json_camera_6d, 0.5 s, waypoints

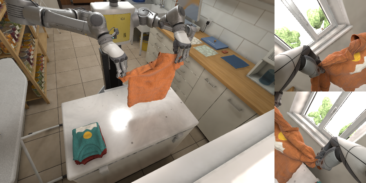R -71 -86 618, 9 79 60, 65 42 -64, 0, tips 17 40 135, 26 54 136, 7 54 137, -11 51 131. L 222 -173 721, -3 80 60, -35 -57 75, 0, tips 17 -43 134, 27 -53 136, 6 -51 136, -11 -51 132. Base. Camera 829, 9 -66 -74
{"right": {"position": [-0.071, -0.086, 0.618], "rotation": [0.759, -0.445, 0.475, 0.645, 0.416, -0.641], "gripper": 0.000, "thumb": [0.017, 0.040, 0.135], "index": [0.026, 0.054, 0.136], "middle": [0.007, 0.054, 0.137], "ring": [-0.011, 0.051, 0.131]}, "left": {"position": [0.222, -0.173, 0.721], "rotation": [-0.938, 0.187, -0.293, -0.346, -0.569, 0.746], "gripper": 0.000, "thumb": [0.017, -0.043, 0.134], "index": [0.027, -0.053, 0.136], "middle": [0.006, -0.051, 0.136], "ring": [-0.011, -0.051, 0.132]}, "base": [0.000, 0.000, 0.000]}

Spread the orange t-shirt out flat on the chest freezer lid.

{"right": {"position": [-0.071, -0.084, 0.619], "rotation": [0.767, -0.437, 0.469, 0.636, 0.422, -0.646], "gripper": 0.000, "thumb": [0.024, 0.085, 0.109], "index": [0.017, 0.027, 0.121], "middle": [0.005, 0.037, 0.127], "ring": [-0.011, 0.051, 0.131]}, "left": {"position": [0.222, -0.174, 0.719], "rotation": [-0.938, 0.195, -0.287, -0.346, -0.567, 0.747], "gripper": 0.000, "thumb": [0.023, -0.087, 0.108], "index": [0.017, -0.027, 0.121], "middle": [0.005, -0.037, 0.127], "ring": [-0.011, -0.051, 0.132]}, "base": [0.000, 0.000, 0.000]}
